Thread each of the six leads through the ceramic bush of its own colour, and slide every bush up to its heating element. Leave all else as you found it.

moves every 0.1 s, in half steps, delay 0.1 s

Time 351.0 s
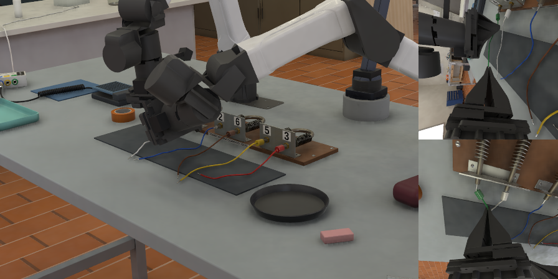C519 R472611597505600504587497452007 L473594566442535573529593478001

R465514522514558493497 L450522504513498507500
R468516526513554495500 L456524507
R472514529513548495507 L464524505509496504500
R478512526513536496500 L473516494
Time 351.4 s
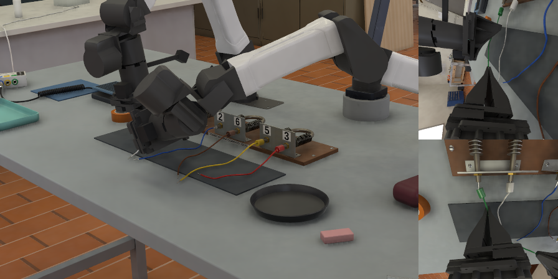C519 R468613599510599504574496433004 L467598570442531575528594482001

L480508488
L484504487505496505500
R491504513508510500500 L487502485
L489504484503496505500
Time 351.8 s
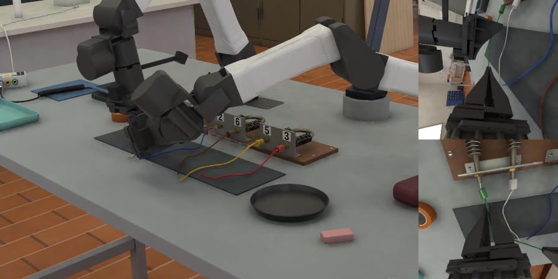C519 R467613600511599505568496427007 L466598570441530575528595484001

hold
hold
hold
hold
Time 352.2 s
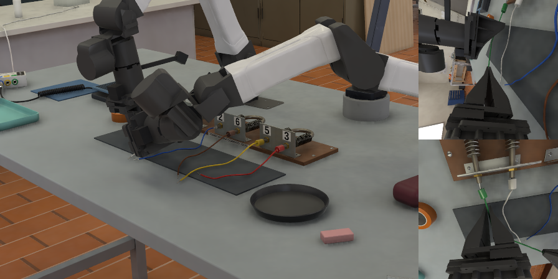C519 R467613600512599505568496427007 L466597570441529575527595484001

hold
hold
hold
hold
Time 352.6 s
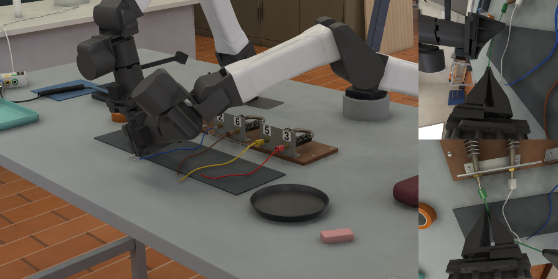C519 R467613600512599505568496427007 L466597570441529575527595484001

hold
hold
hold
hold
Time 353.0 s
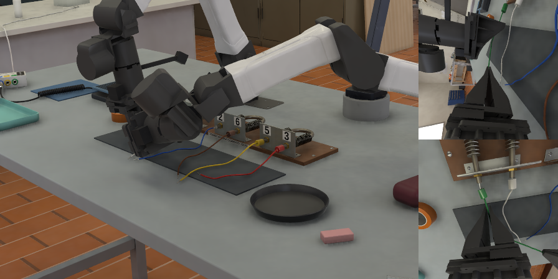C519 R467613600512599505568496427007 L466597570441529575527595484001

hold
hold
hold
hold
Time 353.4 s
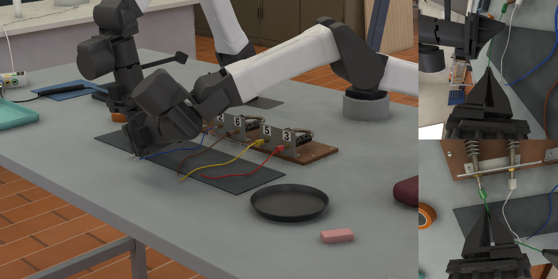C519 R467613600512599505568496427007 L466597570441529575527595484001

hold
hold
hold
hold
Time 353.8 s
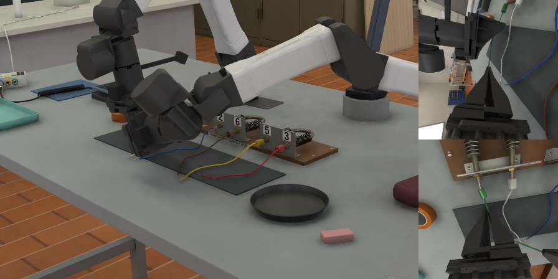C519 R467613600512599505568496427007 L466597570441529575527595484001

hold
hold
hold
hold
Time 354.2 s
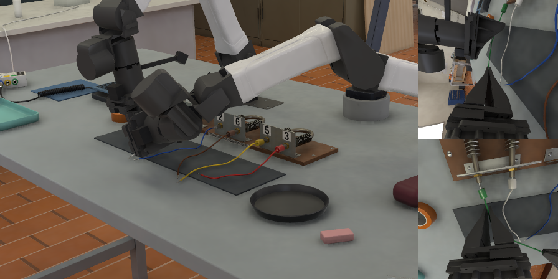C519 R467613600512599505568496427007 L466597570441529575527595484001

hold
hold
hold
hold
